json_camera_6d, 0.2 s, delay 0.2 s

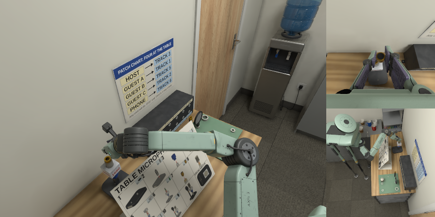R -207 149 718, -54 24 81, 62 -53 57, 21. Base. Camera 828, -6 -77 -64
{"arm": {"position": [-0.207, 0.149, 0.718], "rotation": [-0.569, -0.811, -0.137, 0.623, -0.534, 0.572], "gripper": 0.021}, "base": [0.000, 0.000, 0.000]}

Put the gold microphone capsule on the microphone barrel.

{"arm": {"position": [-0.222, 0.160, 0.711], "rotation": [-0.572, -0.807, -0.145, 0.606, -0.535, 0.589], "gripper": 0.012}, "base": [0.000, 0.000, 0.000]}
